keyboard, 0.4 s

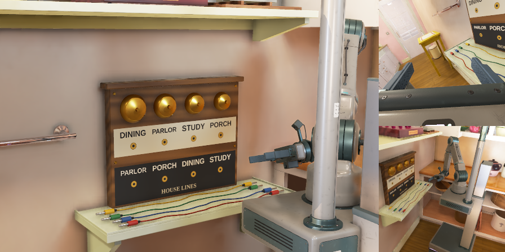R 216 373 1592, -95 7 -29, -26 31 92, 110. Base. Camera 551, 0 17 99, 100 0 0

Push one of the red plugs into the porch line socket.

B -12 0 0.0
